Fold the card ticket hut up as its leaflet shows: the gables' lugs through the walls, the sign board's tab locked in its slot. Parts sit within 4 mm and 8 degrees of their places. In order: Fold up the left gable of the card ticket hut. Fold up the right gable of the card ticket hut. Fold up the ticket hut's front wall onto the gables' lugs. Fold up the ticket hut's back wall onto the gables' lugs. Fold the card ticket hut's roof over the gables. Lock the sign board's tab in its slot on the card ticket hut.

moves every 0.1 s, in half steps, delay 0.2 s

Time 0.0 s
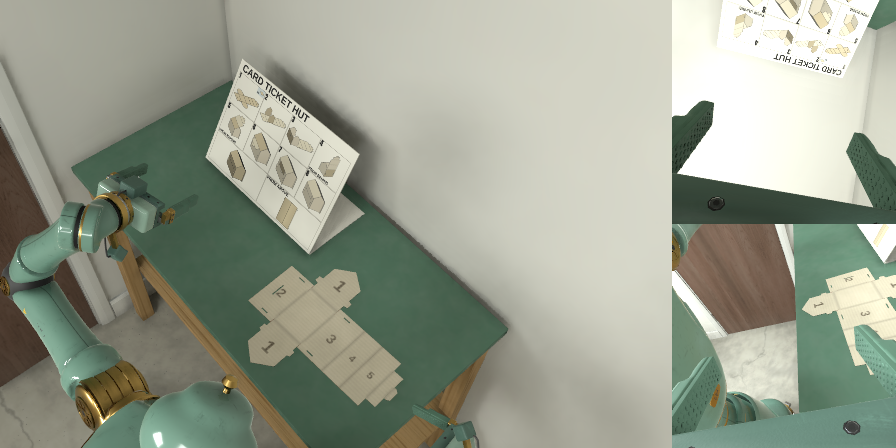C554 R537796359429540558566509574110e565832284 L434759462547542577416494554110e365795429

hold
B501504501
B504513505
B508526509
L495504508 B512539514
R496500505 B515549517
B517556519
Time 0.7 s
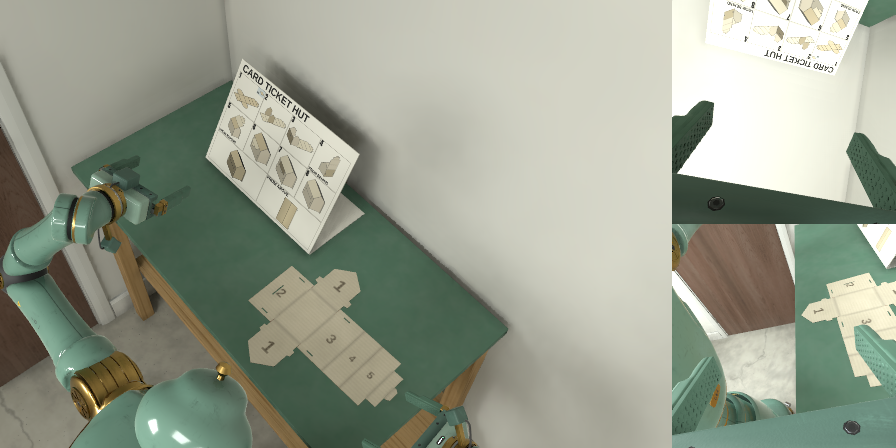C554 R531796371428540557565509576110e561832297 L426759471545542579415494552110e358795436

B518560521
R498498501 B518560521
B518557520
B516551518
B513542514
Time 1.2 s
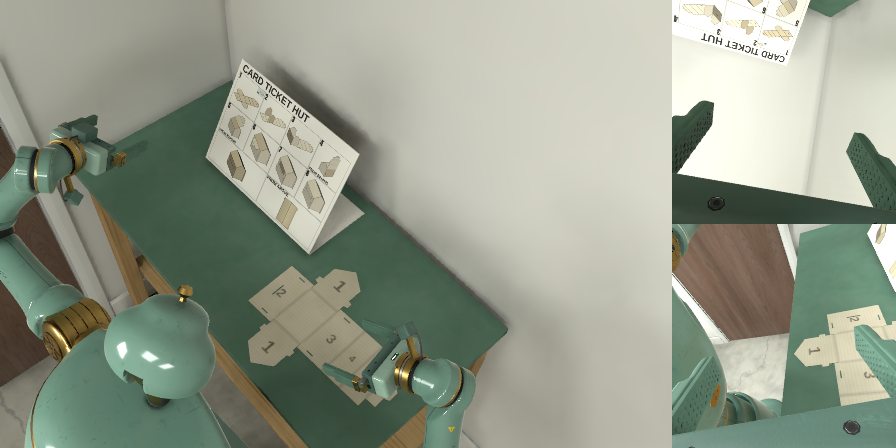C554 R512796406424540551559509580110e548832334 L400759499540542582411494546110e335795458

B509530510
B505516506
hold
hold
hold
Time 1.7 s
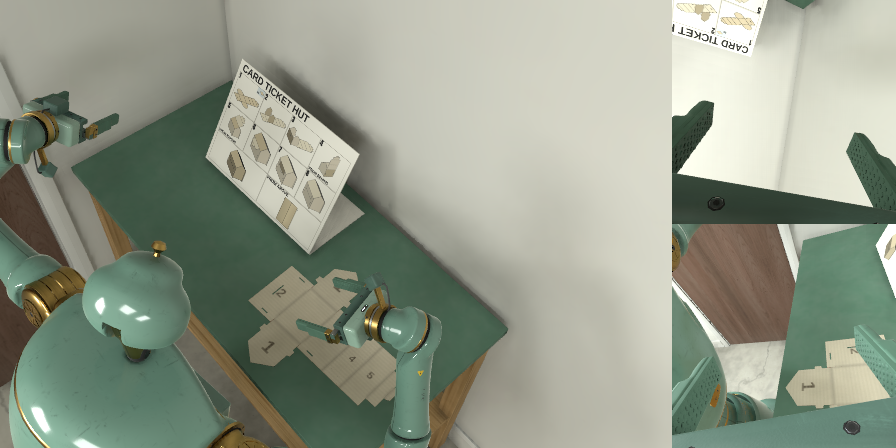C554 R503796421422540549556509582110e541832350 L388759510537542583410494543110e324795468

hold
hold
L501498497
hold
hold
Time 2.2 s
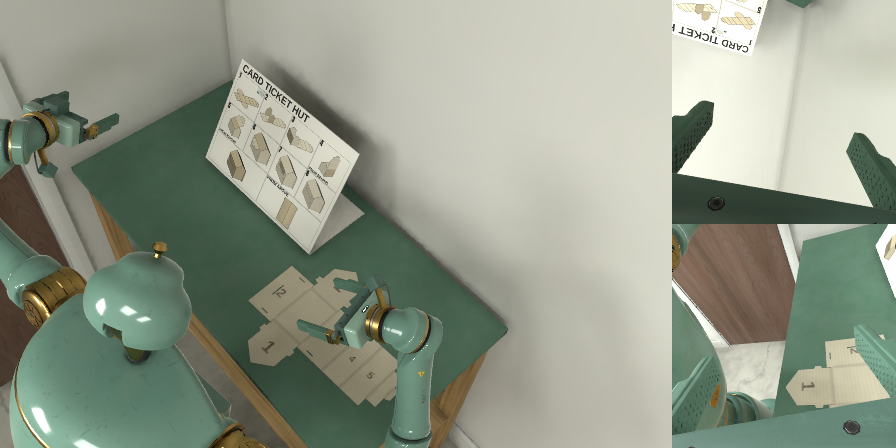C554 R503796421422540549556509582110e541832350 L388759510537542583410494543110e324795468

hold
R499492498e509480481 L499492498
R498476496e522442455 L498476496e501482502
R498460495502500499500e525412443 L498460495502500499500e501466502
R498452496e519406448 L498452495e499456498
R500456500e510414458 L502456499e498454496
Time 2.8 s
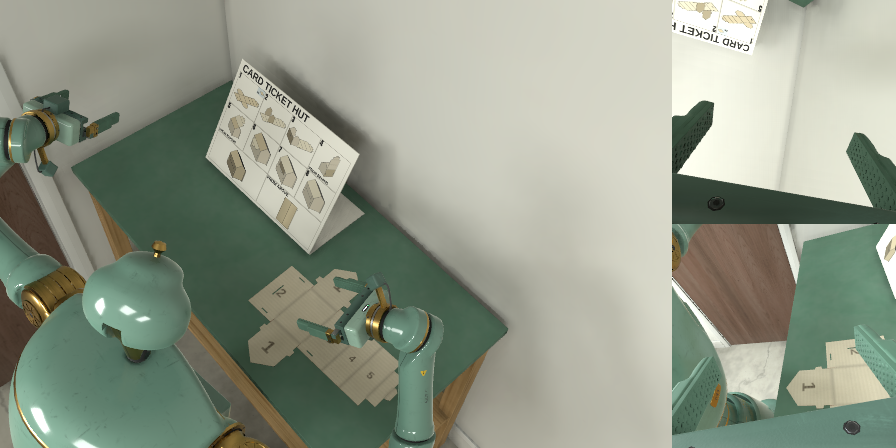C554 R503791421422540549556508582110e545822343 L388754509537541583410494543110e325791468

R503470501e503430466 L503468503e498464496
R505488502498502501500e504456474 L503486503498502501500e500484500
Re503480488 L503498501
hold
hold
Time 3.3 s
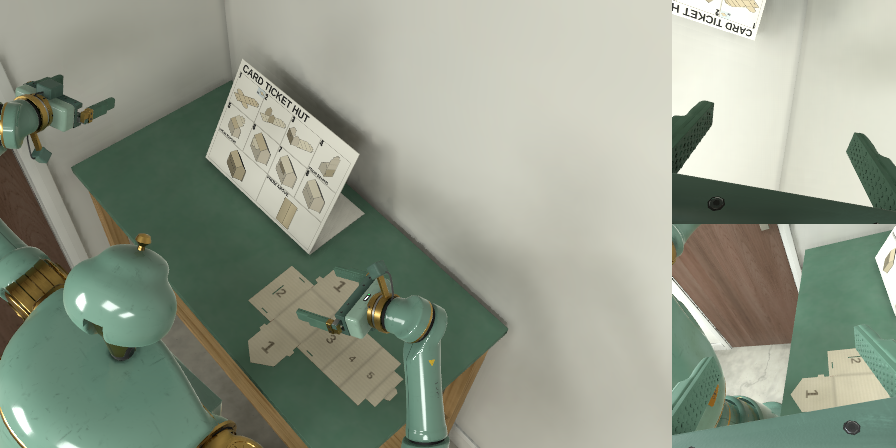C554 R503785421422540549556509582110e546807336 L388748509537542583410494543110e324784467

hold
hold
R498498501501500502500
R495496504502500504500
R490492507504498505500e501500502
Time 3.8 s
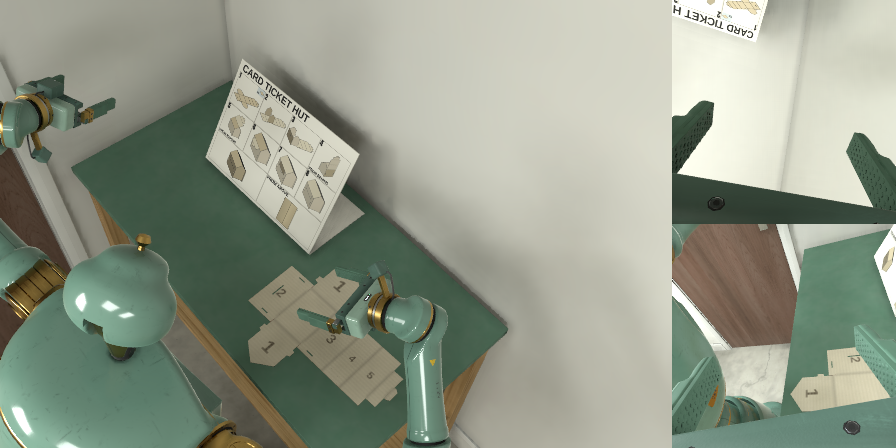C554 R503785421423540549556509582110e546807336 L388748510537542583410494543110e324784467

R485488511508498508500e500498504
R480484515509500511500e499502507
R476480519509500516500e498506510
R471476524511500519500e497508512
R471470528512500523500e496508515
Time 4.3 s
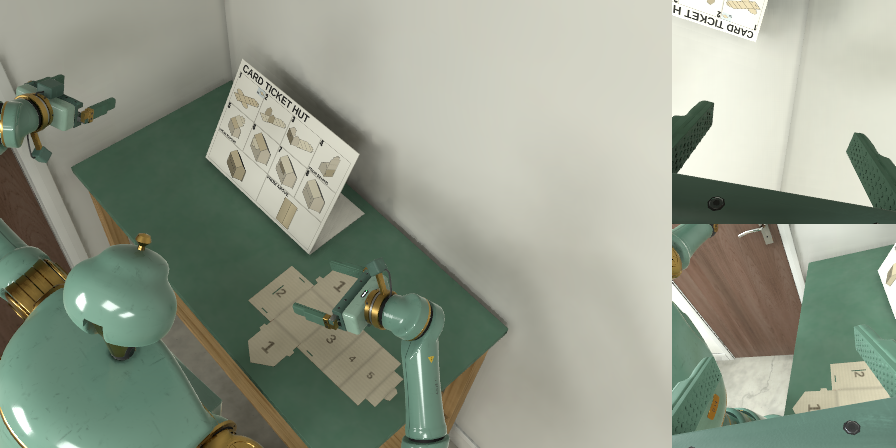C554 R500782424419532550555509583110e546807337 L388748510537542583410494543110e324784467

R470464531514502527500e496510515
R469460533514504531500e496510515
R470456535512506536500e495512518
R473452538511508541500e493514518
R476452541509510544500e492514521
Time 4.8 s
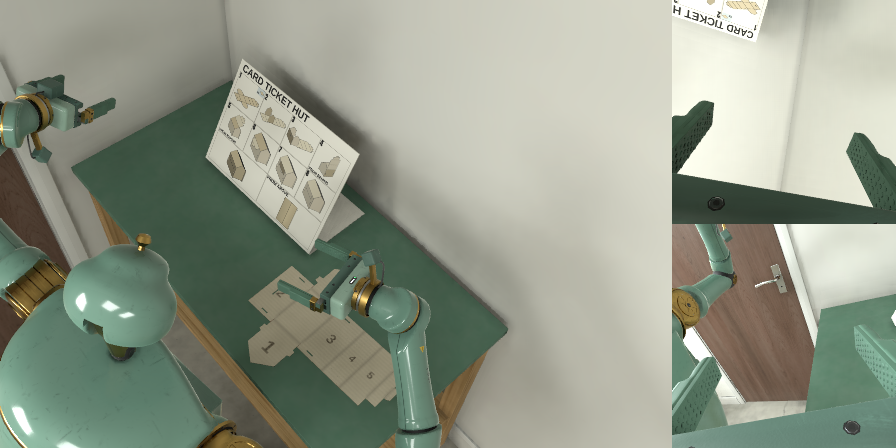C554 R492773432415506553553512584110e545809342 L388748510537542583410494543110e324784467

R483456547504512549500e490514522
R492460552498516551500e489516525
R500468555495518553500e489516525
R506478559488520553500e487516525
R513494564482524554500e485516526
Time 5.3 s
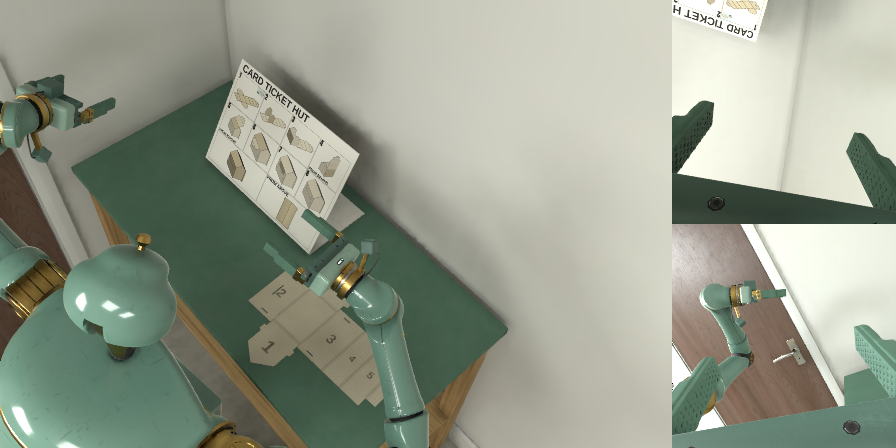C554 R487761446429467562552535578110e543812349 L388748510537542583410494543110e324784467

R515514570475526552500e485516526
R516536572468528551500e484516529
R516558572462528547500e484514529
R512582567453530542500e483514527
R505602557449530538500e483512527
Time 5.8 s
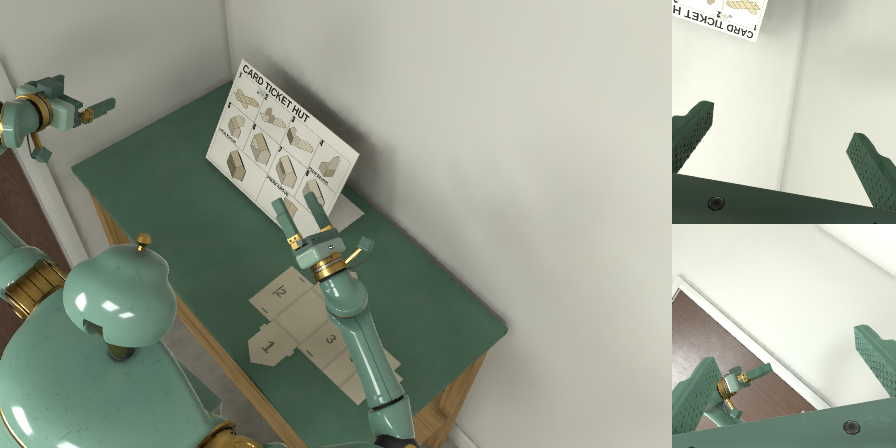C554 R491767464463460584541574553110e539816356 L388748510537542583410494543110e324784467

R496622545444528531500e482512528
R488636532440526522500e482510530
R480646515437524515500
R474650496435522507500
R468646477435518500500
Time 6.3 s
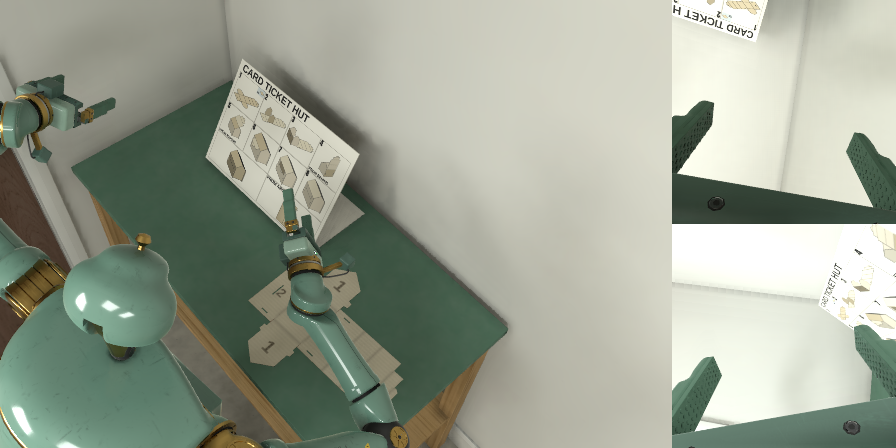C554 R490795475490496599527596506110e534820363 L388748510537542583410494543110e324784467

R467640460436516493500
R468632446437512486500e482504528
R472618436439506481500
R476602430443502475500
R479588426448498471500
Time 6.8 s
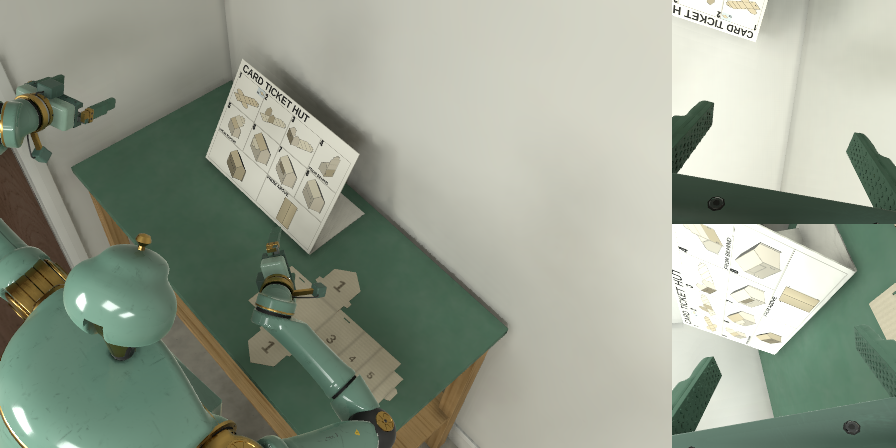C554 R482832467506550586528582450110e529822370 L388748510537542583410494543110e324784467

R484572428452496471500
R489558430458492468500
R493544435462490469500
R495534443467488469500
R496524451472486471500
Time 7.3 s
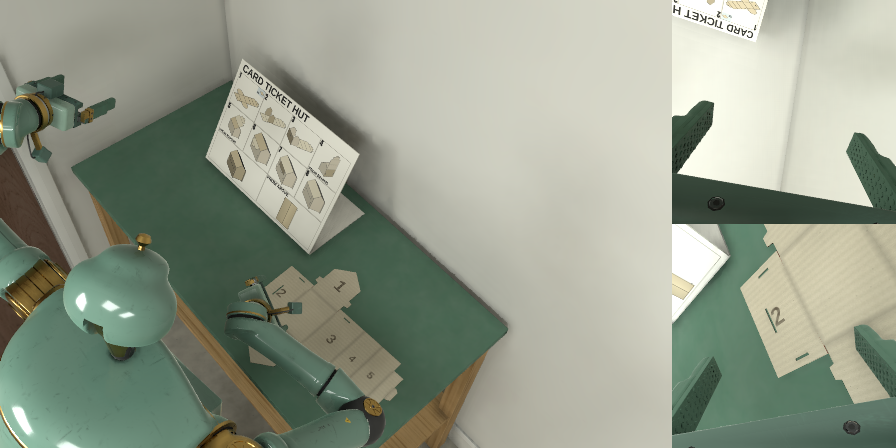C554 R478853448521578559547544424110e524824375 L388748510537542583410494543110e324784467

R498516460475486474500e486504513
R499512468479486477500e485506511
R500508474484486479500e487504510
R499504478487488481500e491502508
R499502483489490485500e492502506
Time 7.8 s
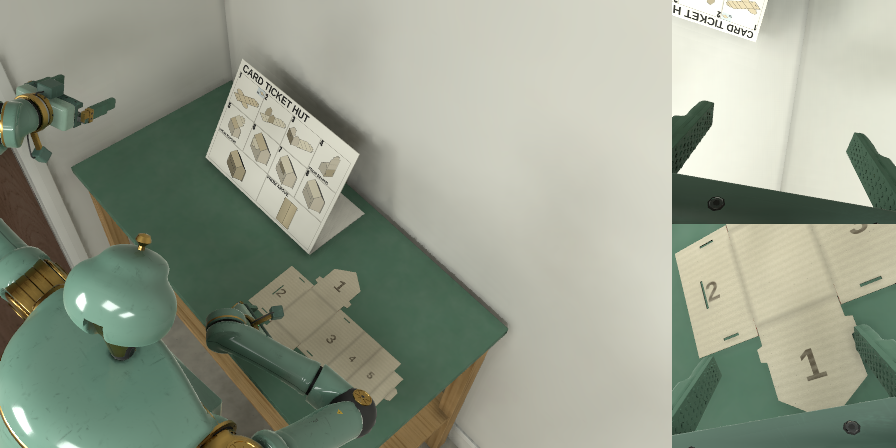C554 R477858437535583544564513424110e520824378 L388748510537542583410494543110e324784467

R499502487491492489500e493502505
R499502494495494493500
R501500497498496496500
hold
hold
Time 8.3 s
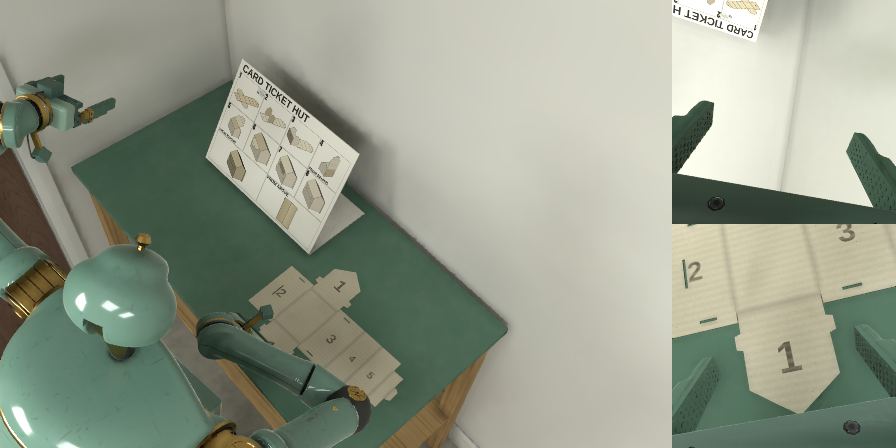C554 R477859434540582541571500429110e519825379 L388748510537542583410494543110e324784467

hold
L500500500
L503506501499502503500
L507514506500506509500
L511522510499512513500
L517534514497518519500e510520509
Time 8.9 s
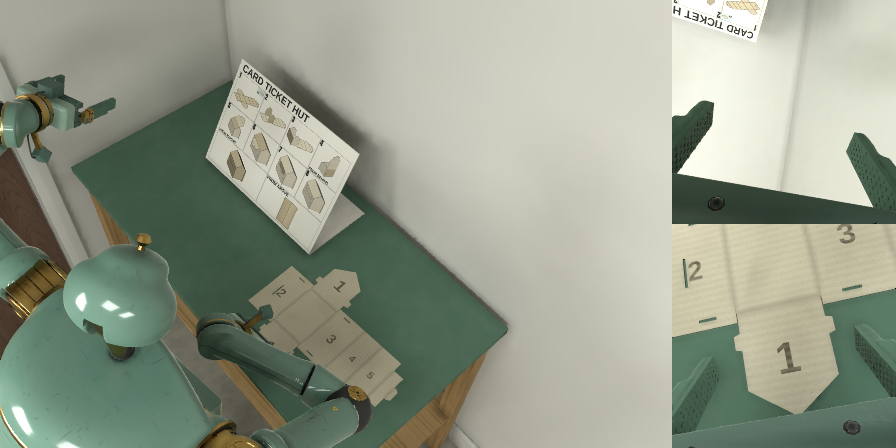C554 R477859434540582541571500430110e519825379 L388749510537543582411493544110e324784467

L523544518497522523500e514524511
L530552519496528526500e510524509
R499500498 L539562520498534529500e513528510
L547570517499542533500e519532513
L557576514499550533500e524534516
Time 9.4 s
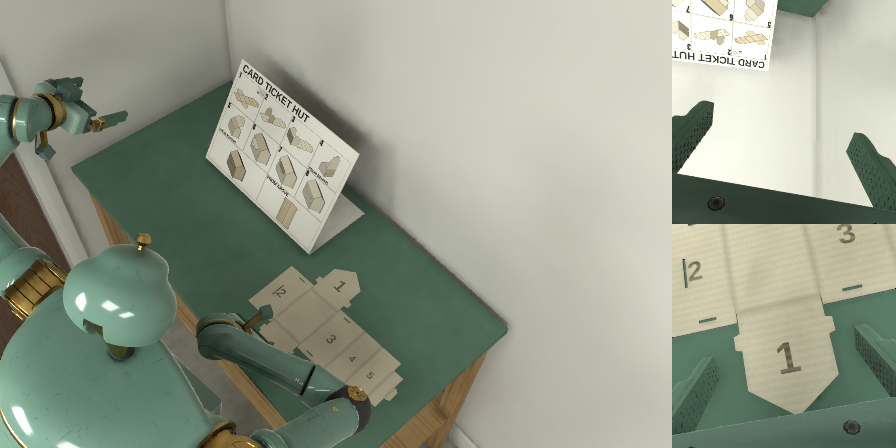C554 R477859434540582541571500430110e519825379 L394760515543553573424478561110e327790470

L566584510501556532500e529536516
L575588502506562533500e534538518
L586592493507568532500e540538522
L595594482508574529500e545536522
L601596471511578526500e546534521
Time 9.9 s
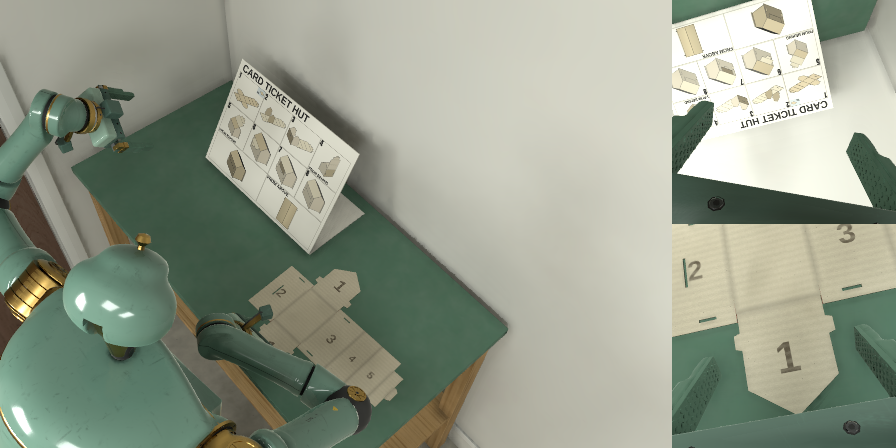C554 R477859434540582541571500430110e519825379 L411782518554568550472459587110e335799474

L603592461513582520500
L605592450516584517500
L604588439519586513500e557524521
L602586429520586511500e557516521
L595580423520586506500e559512520
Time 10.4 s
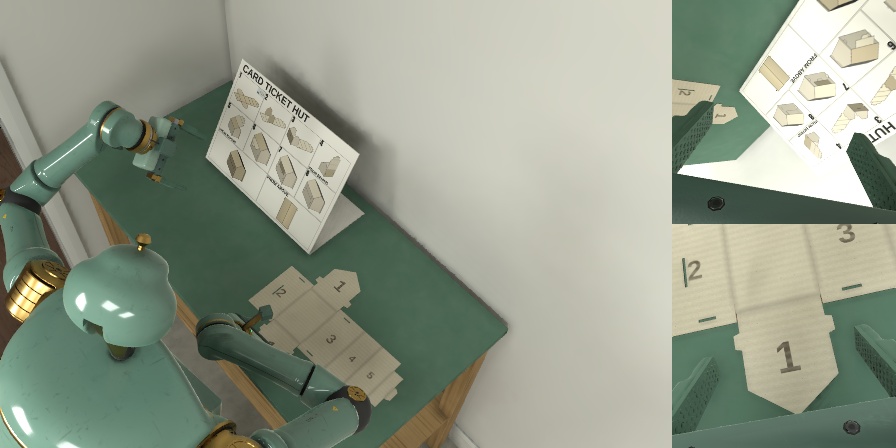C554 R477859434540582541571500430110e519825379 L438808509562577515544451575110e349806480

L585578421521584504500e558508518
L574574420521580502500e557504516
L563570420520576500500e554500513
L552564425519572498500e551496512
L542560431519566498500e549494511
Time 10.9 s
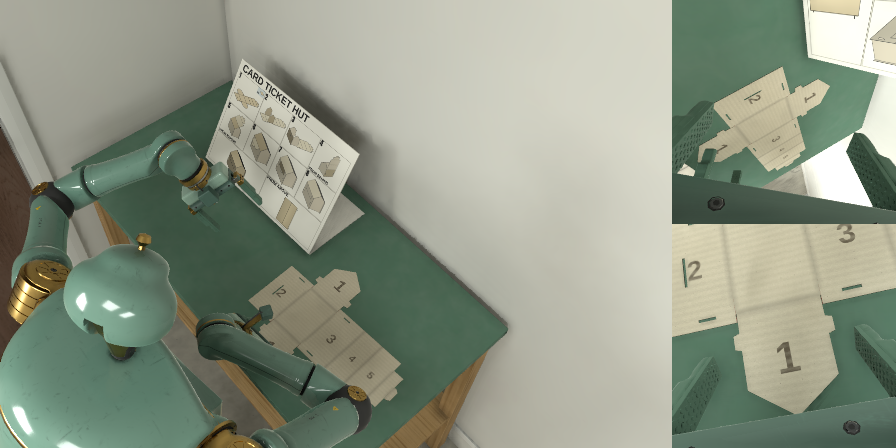C554 R477859434540582541571500430110e519825379 L461829490556581484583446514110e365808485

L532556438516560497500e543492509
L522552446514554498500e538490507
L515546454514546498500e533490505
L510538463513538499500e528490505
L507530471508532499500e524490505
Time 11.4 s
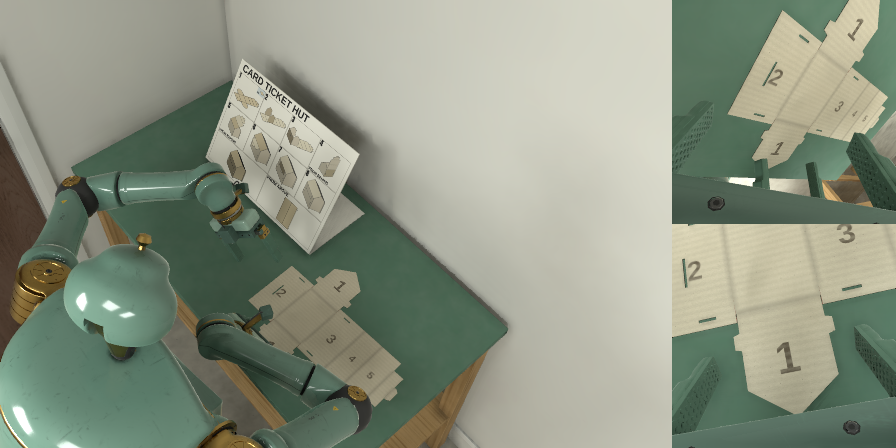C554 R477859434540582541571500430110e519825379 L470845474543585468575447460110e376805487

L502524479506524499500e517492504
L501516487504516500500e512496501
L499508492502508499500e506498499
hold
L499500498
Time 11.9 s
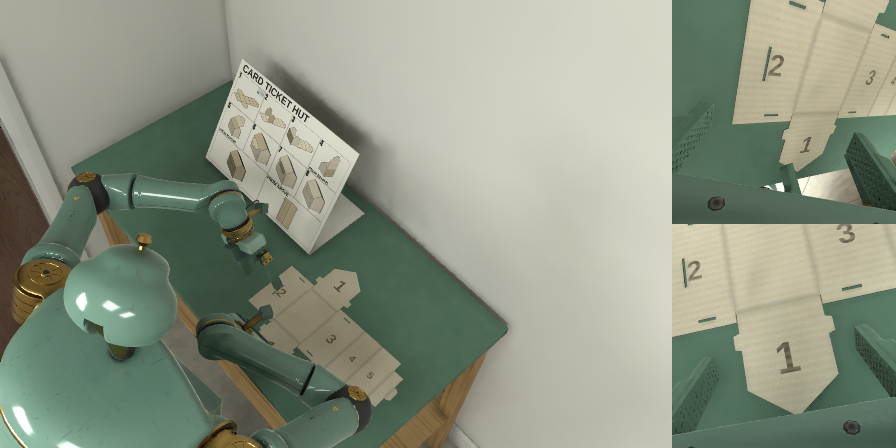C554 R477859434540582541571500430110e519825379 L472852468536587465562450440110e381804488

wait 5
L499498498
hold
hold
hold
E490499
E464496
E432493
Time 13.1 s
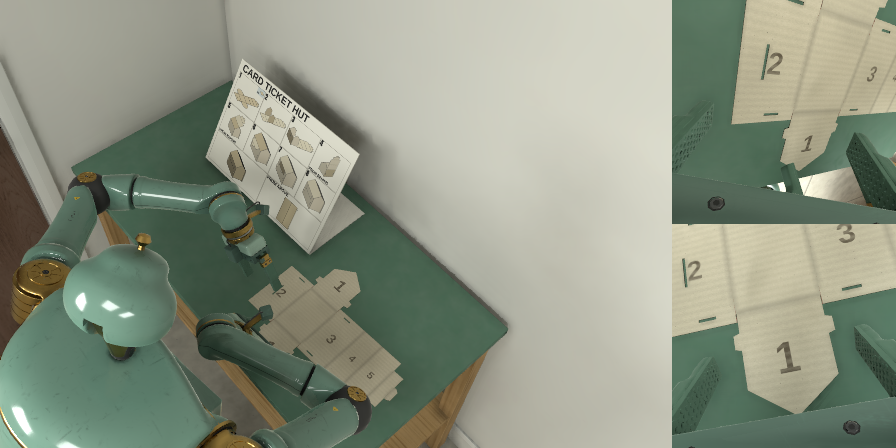C554 R477859434540582541571500430110e519825379 L472852467536586465562450440110e380804488

E408490
E403490
E420492
hold
hold
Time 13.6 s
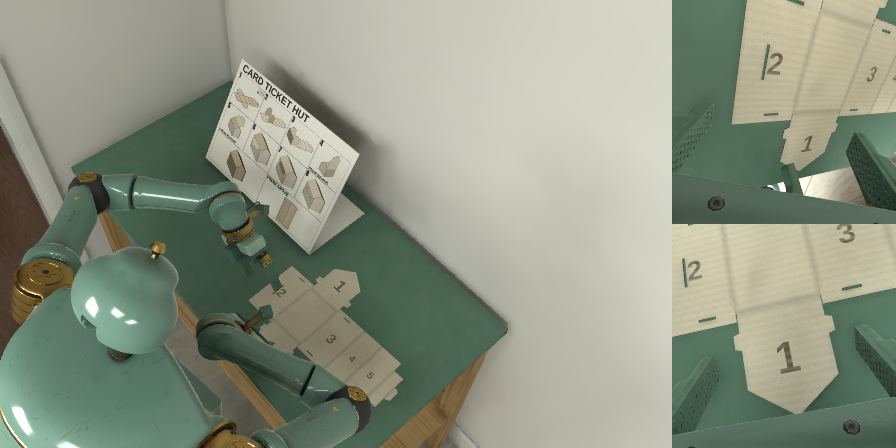C554 R477859434540582541571500430110e519825379 L472852467536586465562450440110e380804488

hold
hold
hold
hold
hold
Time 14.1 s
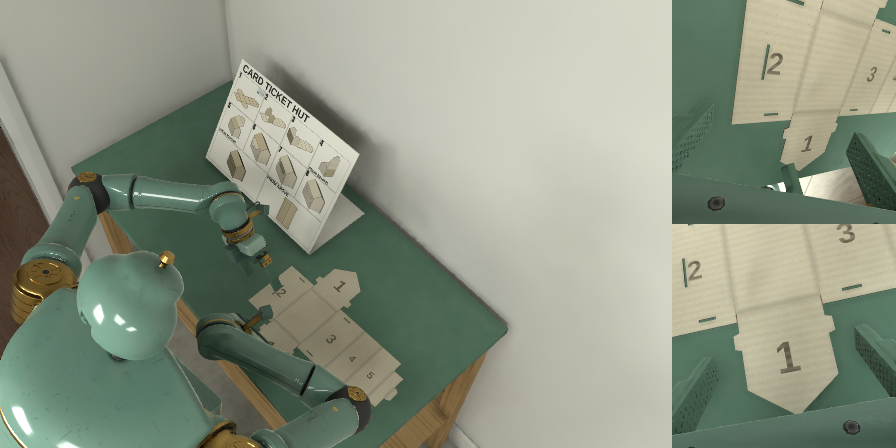C554 R477859434540582541571500430110e519825379 L472852467536586465562450440110e380804488

R498504499e501496506
R497510498e502494507
R495518496e501494506
R492522497e498498503
R492520497
R495514496500502500500
R498508496
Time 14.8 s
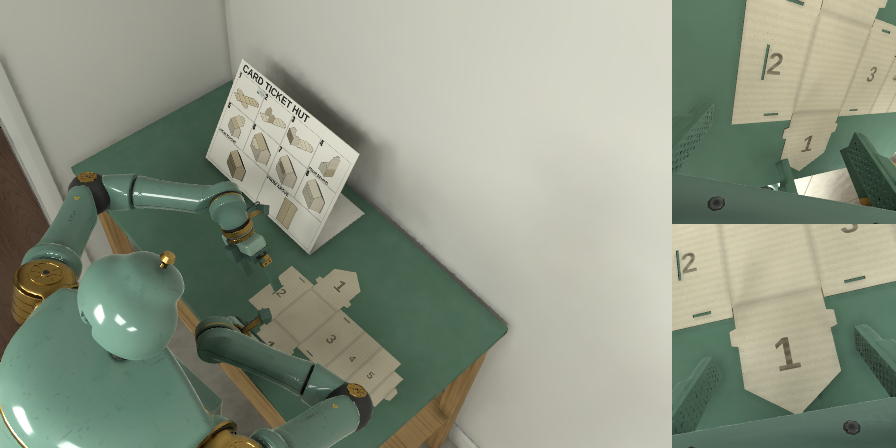C554 R476863433541582541571500429110e519824380 L472852467536586465562450440110e380804488

R498502499500500500500
hold
hold
R500500500
R500504500
R501506498
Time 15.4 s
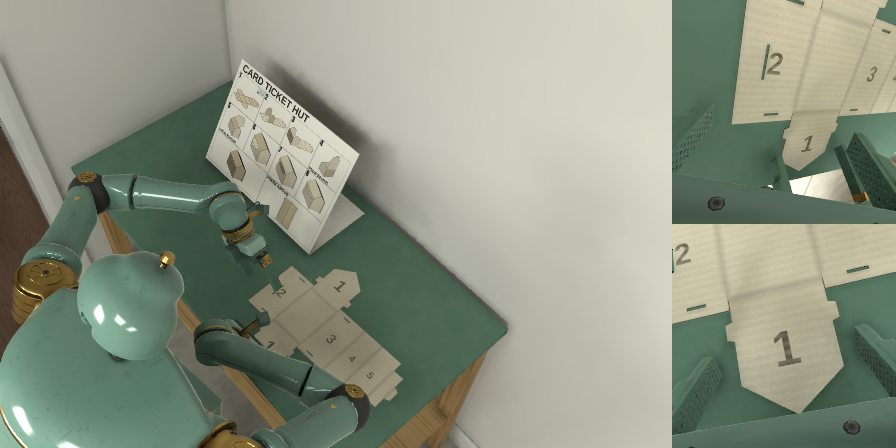C554 R475865433541582540570500429110e518825380 L472852467536586465562450440110e380804488

R500508497
R498508499
R500508500
R500500500
hold
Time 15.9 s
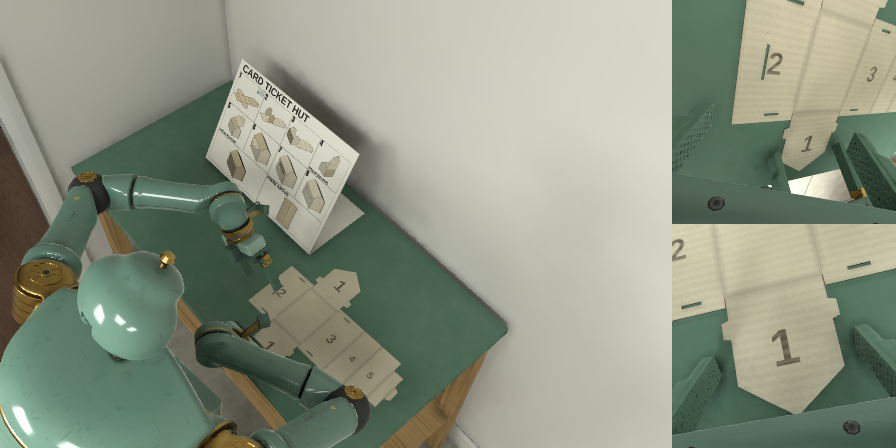C554 R476866433541582541570500429109e518826379 L472852467536586465562450440110e380804488

hold
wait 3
R500502500
R500506500500500500460
R500506500500500500460
R500506500498500499460
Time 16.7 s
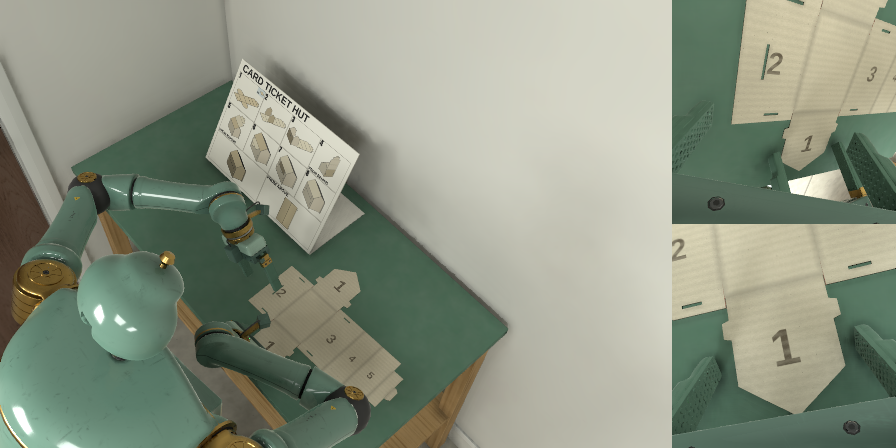C554 R475866433540582541571501429108e518826379 L472852467536586465562450440110e380804488

R504506498498500499490
R502506497498500499490
R501506498498502499490e483536479
Re465568457
R501506498497500500500e453578446
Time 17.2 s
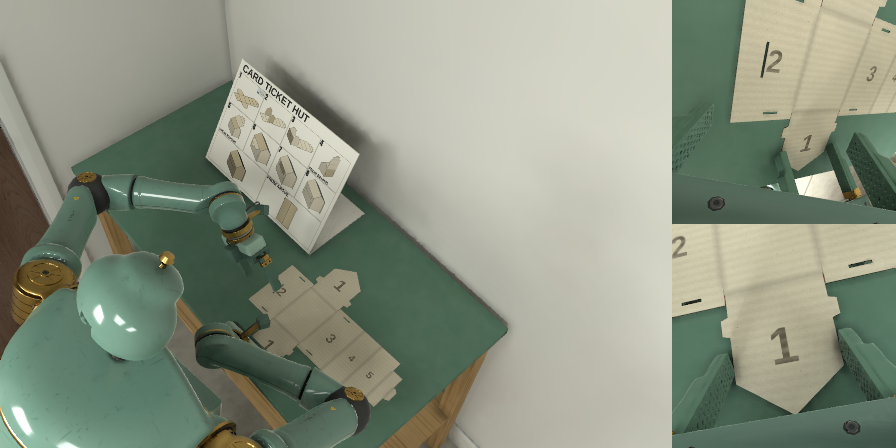C554 R475866433540582542571501429086e517828377 L472852467536586465562450440110e380804488

Re448572447
Re442566450
R498506499e439558455
Re436548458
Re438540462
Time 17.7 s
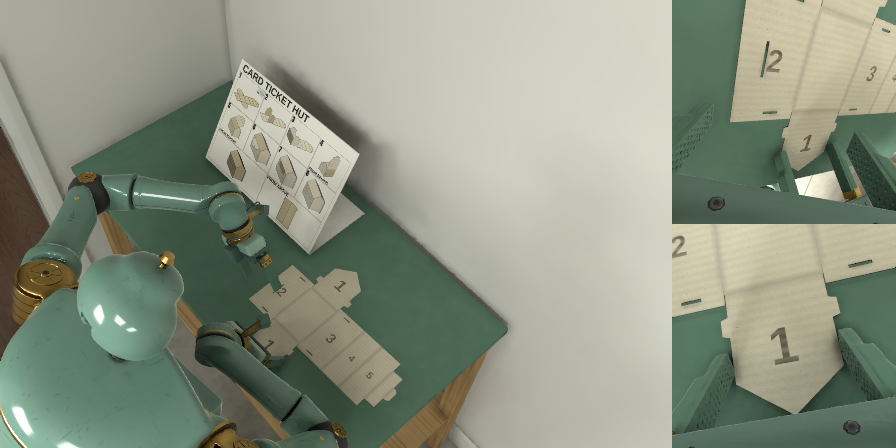C554 R476866433540582541571501429086e504846364 L472852467536586465562450440110e380804488

Re439534465
Re437530467
Re438526469
Re438522472
R497506498e437518474
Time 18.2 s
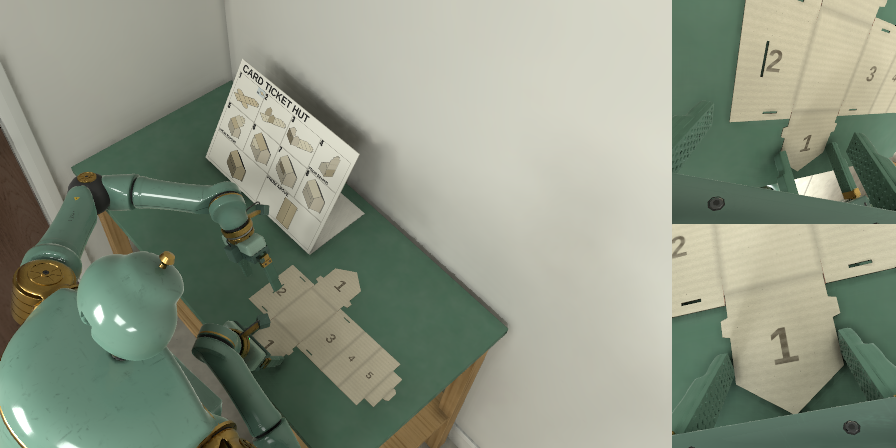C554 R476867433540582541570501429086e488855356 L472852467536586465562450440110e380804488

R497504498e436514475 L500498500500500500460
R498498499e451508485 L500500500500500500460
R500492497e472502496 L500504503500500500460
R500488497e487500500 L501508506500498500460
R498488496502498501500e494500498 L501510506500498500467
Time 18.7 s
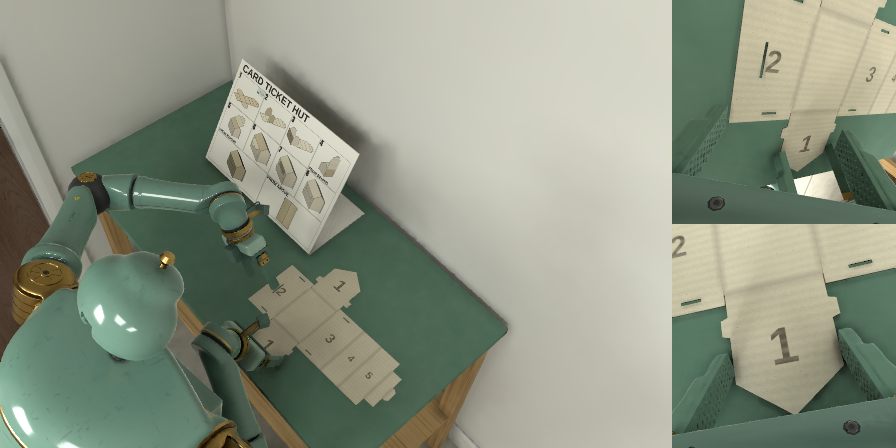C554 R476866433540582540570500429086e475857351 L472852467536586465562450440065e380804488

R499486492503498502500e501502493 L499510507
R500486487506500505500e509502489 L501512508502498501500
R499486489506500505500e513502490 L499510507
R497488490506500505500e515500494 L500506503500498500500
R498494493
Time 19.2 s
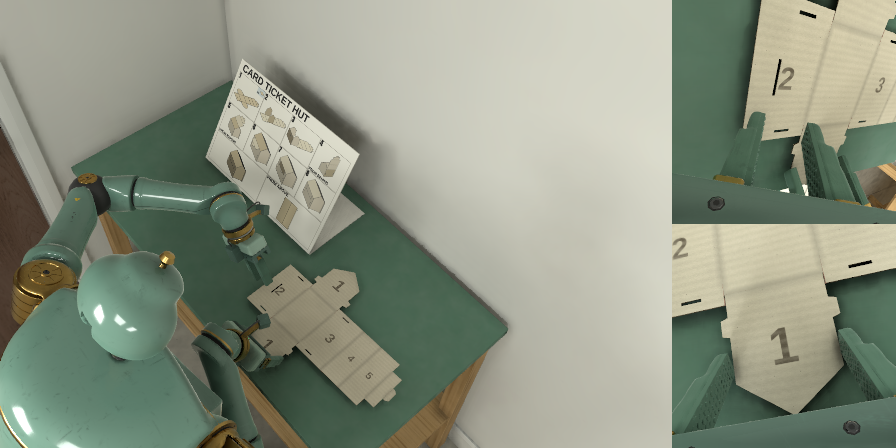C554 R475863431538582543571504429086e476858350 L472855470536587466563450441032e381805488

L500500500
hold
hold
L500506500
L500514500
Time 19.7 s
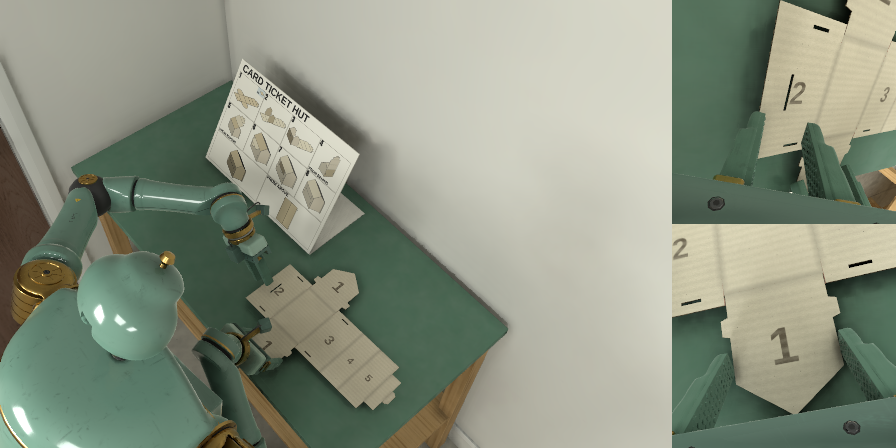C554 R475862430537582545571507430086e477858349 L472856470536587466564450441032e380805487

L501524498
L504528498
L505526496
L508518493
L509508492
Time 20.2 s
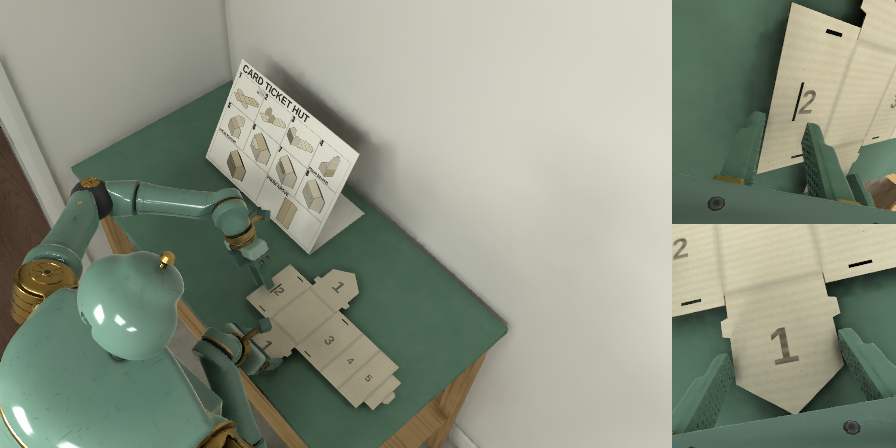C554 R475862430537582545571507430086e477858349 L472862470536587466564450441032e381808487

R500502500498498499500 L510500490
R500506500 L507492491
R497508500497498498500 L506488492501502498500
R497510500497498498500 L505488494
R497510500497498498500 L505488494
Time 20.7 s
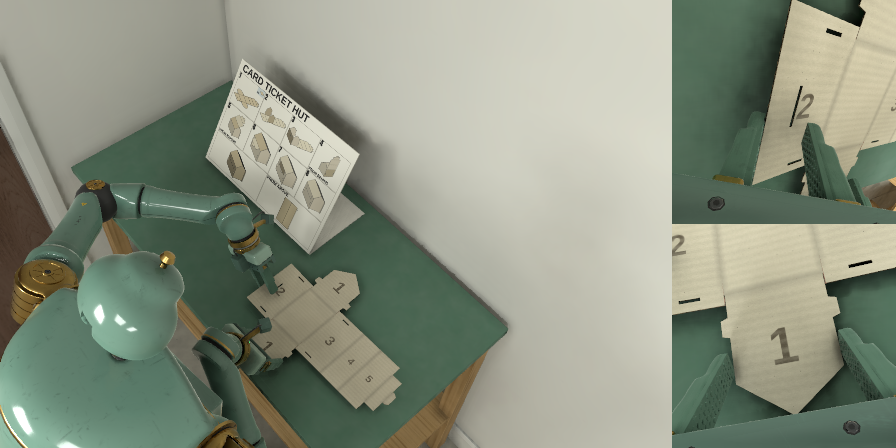C554 R475863430538582543570504429086e477858349 L475861468536587466563450441032e383808486

R497510500498498496500 L506488492
R498510499498498496500 L507488491
R498508499497498498500 L509490489
R499506502 L509490489
R499502502498498499500 L510488487
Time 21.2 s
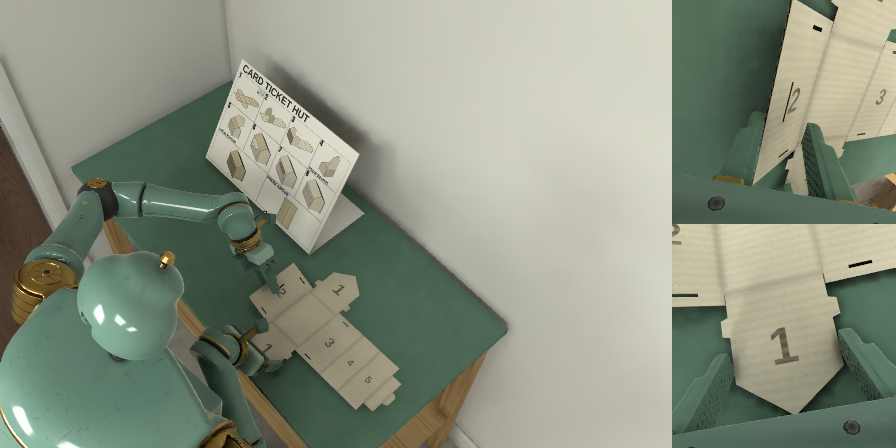C554 R475866430540582541570501429086e477858349 L477859466537587466563450441032e385807487

L513490487
L513496487
L511502489
L509506492
L506506492
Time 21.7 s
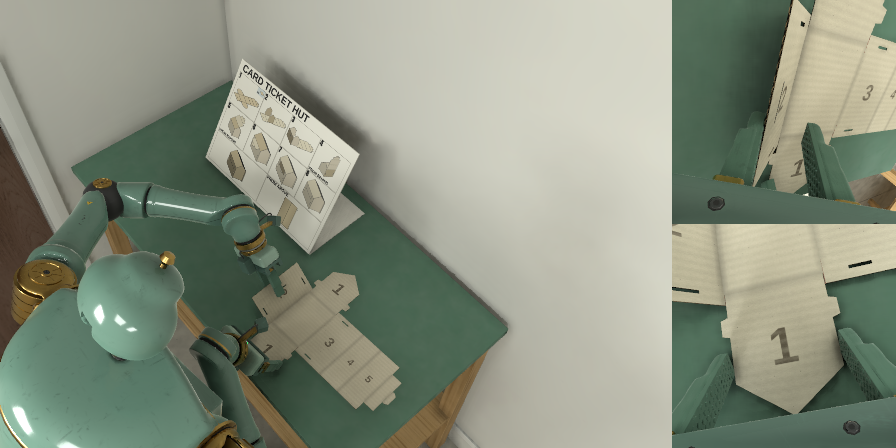C554 R475866430540582541571500429086e477858350 L479858463537587466563450441032e388807486

hold
hold
L501500498500500500468
hold
L500500500
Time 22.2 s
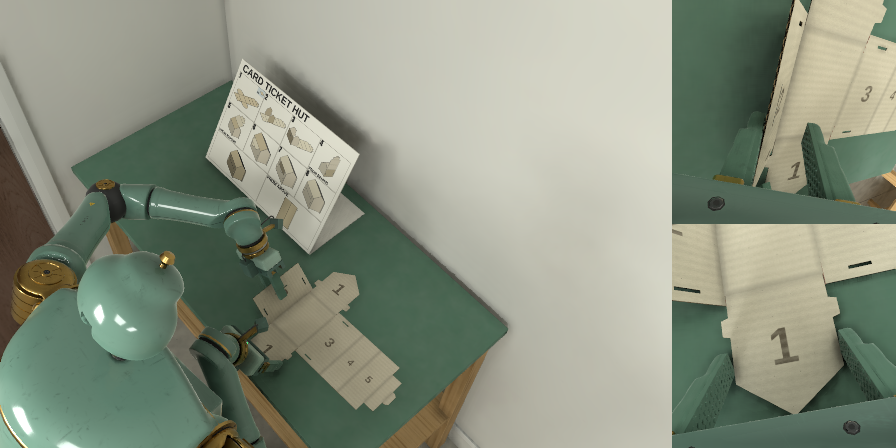C554 R475866430540582540571500429086e477858350 L480858462536587466563450441011e389808486

hold
R498498499
R500488500500498500500
R502474504
R507458511
R512452514
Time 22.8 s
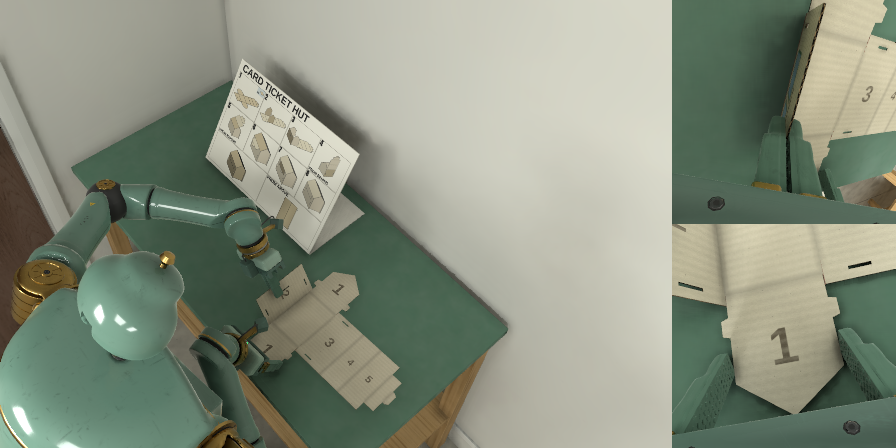C554 R475864430540582540571500430086e476858351 L480858463536587466563450441001e389808486

R515456517
R515468514501500498514e499492527
R510482510
hold
R500498500
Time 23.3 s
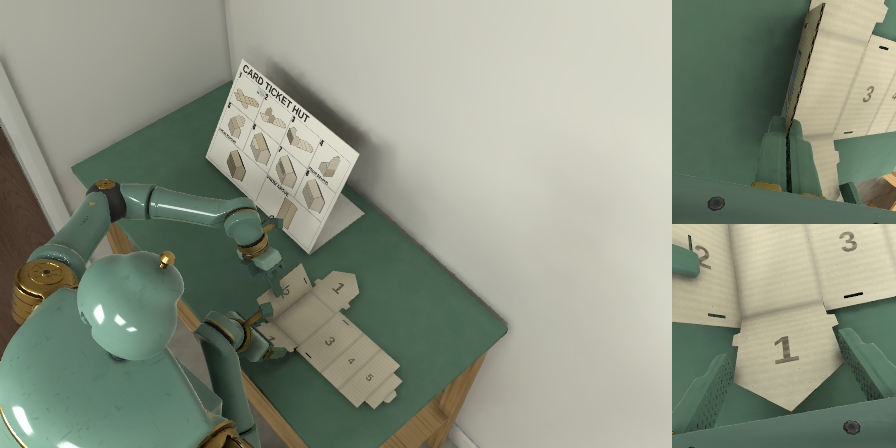C554 R478855433540582540571499430100e472856357 L480858463537587466563450441001e389808486

hold
hold
hold
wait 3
R516498502
R535498507500502503500
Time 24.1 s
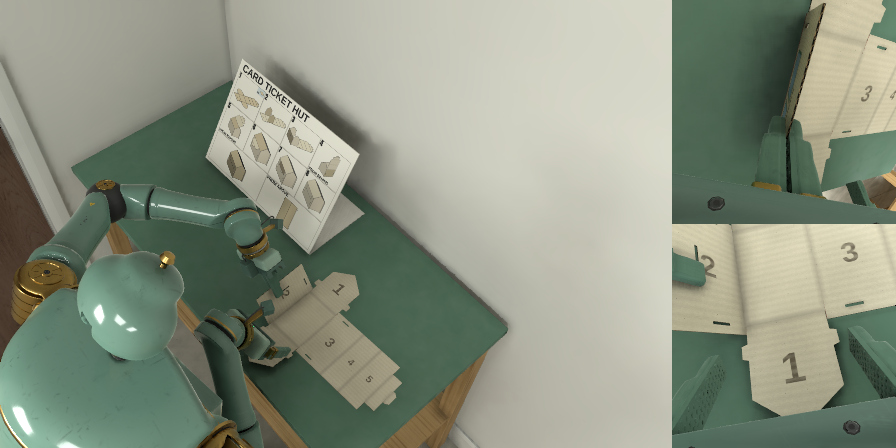C554 R478855434540582541571500430100e472856357 L480859463537587466563450441001e389808486

R566498513499506504500
R587498519498508506500
R591496523500510510500
R583494524500514513500
R566492526499520517500
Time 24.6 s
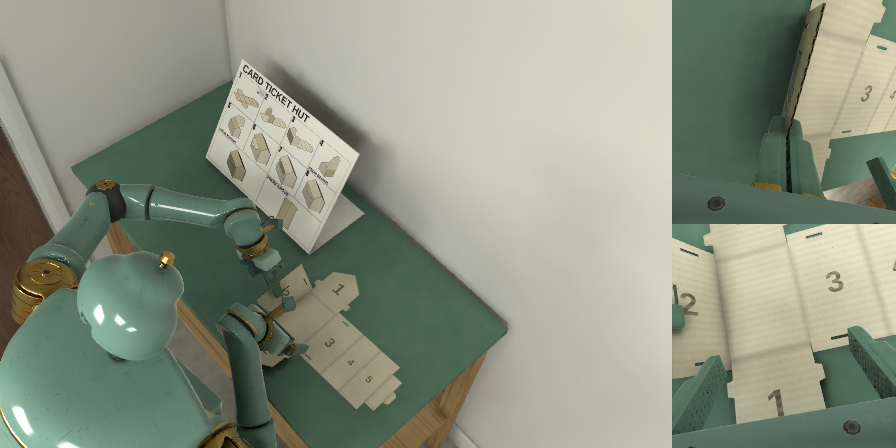C554 R496854438538584538567503426100e481854361 L480859463537587466563450441001e389808486

R546490528498526519500
R535490530498530522500
R532490530499530524500e494470556
R532490530499530524500e508466555
R532488530499530524500e515464552
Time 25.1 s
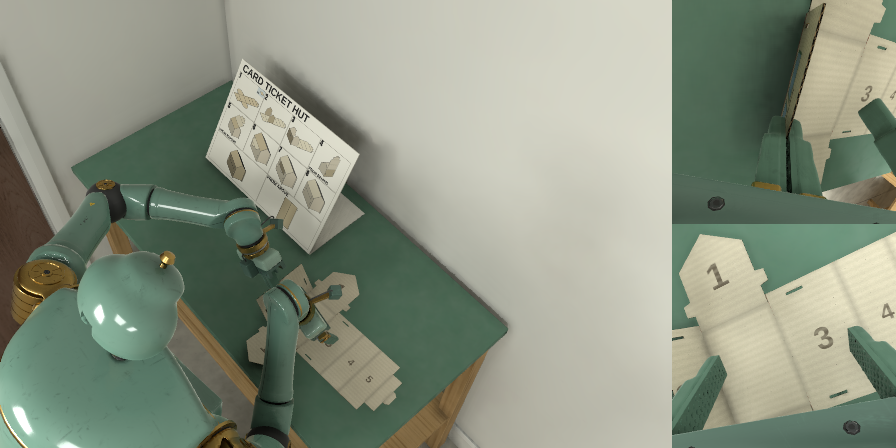C554 R508853444530591530550512414100e480848374 L480859463537587466563450441001e389808486

R531488529498530526500e518462549
R529488528499530524500
R526490528499530524500
R522492527499530524500e524462534
R514494524497530523500e534466524
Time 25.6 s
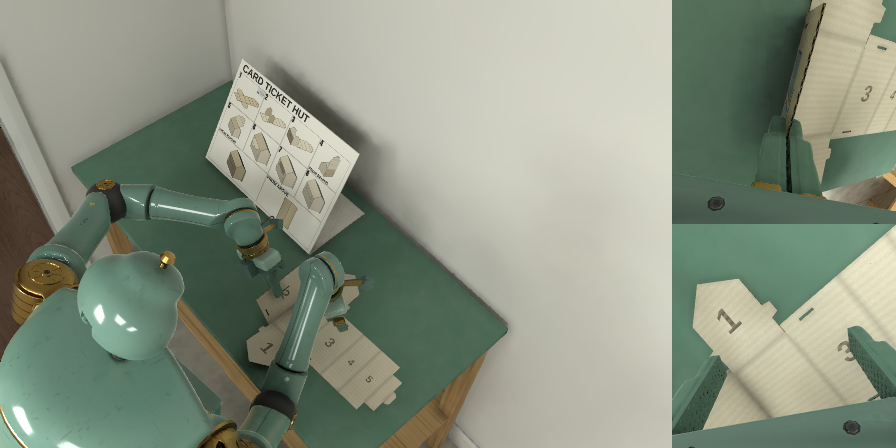C554 R517850453513597521519519404100e483838387 L480859463537587466563450441001e389808486

R510496520497530523500e538472517
R504498518499530524500e537476511
R504498518499530524500e539478508
R504498518499530524500e543476503
R504498518498528526500e546476500
